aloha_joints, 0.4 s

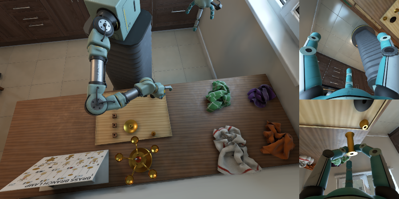R joints 51 71 -82 126 -139 50 134, 406 -250 119, 35 40 -85, -16 92 36, 35, tips 0 -9 147, 18 11 147, -39 22 147. L joints 110 29 -89 99 -112 121 -59, 471 112 426, 0 0 -100, 0 -100 0, 142, tips 0 82 147, 71 -41 147, -71 -41 147. Torso joints 494. Base. Camera 481 -685 1010, -15 36 -92, 94 34 -2
[1.927, 0.499, -1.549, 1.728, -1.956, 2.113, -1.038, 1.00, 0.000, 0.082, 0.147, 0.071, -0.041, 0.147, -0.071, -0.041, 0.147, 0.893, 1.240, -1.434, 2.204, -2.422, 0.875, 2.338, 0.24, 0.000, -0.009, 0.147, 0.018, 0.011, 0.147, -0.039, 0.022, 0.147, 0.494, 0.000, 0.000, 0.000]

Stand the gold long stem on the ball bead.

[1.928, 0.499, -1.549, 1.730, -1.956, 2.113, -1.037, 1.00, 0.000, 0.082, 0.147, 0.071, -0.041, 0.147, -0.071, -0.041, 0.147, 1.004, 1.400, -1.364, 2.250, -2.163, 0.933, 2.160, 0.14, 0.000, -0.003, 0.143, 0.009, 0.003, 0.142, -0.039, 0.022, 0.146, 0.494, 0.000, 0.000, 0.000]
